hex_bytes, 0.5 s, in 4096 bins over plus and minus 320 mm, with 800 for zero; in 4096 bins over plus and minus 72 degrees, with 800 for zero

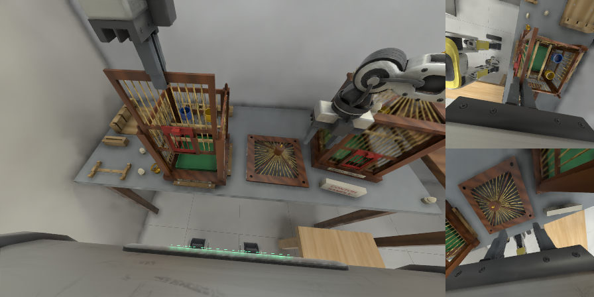R 283 348 269, 0 100 0, 96 0 -27, 54. L -106 139 242, 0 100 1, 9 -1 100, 5. Base. Head 4 55. Camera 550, 0 82 58, 100 0 0

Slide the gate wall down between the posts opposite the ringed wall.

80080080080080080082B7FE7FDA40800800800FFF800800800800800
